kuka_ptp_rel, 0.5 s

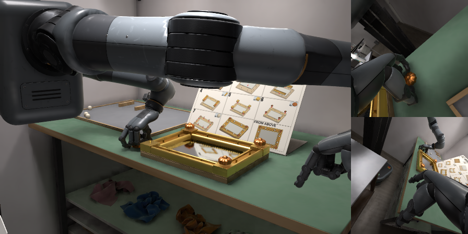R joints 33 87 -38 70 128 -94 -104, 456 -526 104, -1 1 -100, -10 100 1, 71, tips 17 -13 122, 29 105 124, 6 43 75, -13 40 67. L joints 47 54 -61 111 102 -96 -105, 392 145 0, -1 0 -100, 98 20 -1, 27, tips 17 -17 108, 27 -76 109, 6 -44 74, -13 -40 66. Torso joints 626. Base. Camera -112 -860 393, 53 81 -25, 84 -55 1

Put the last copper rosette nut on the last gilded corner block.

R: GRIP(69.9)
L: GRIP(0.8)
L: SET_thumb({thumb_x 1.5, thumb_y -18.1, thumb_z -4.1})
L: SET_index({index_x -1.4, index_y 17.1, index_z -5.6})
L: SET_middle({middle_x 0.0, middle_y 0.0, middle_z -2.6})
L: SET_ring({ring_x 0.2, ring_y 0.2, ring_z -2.4})
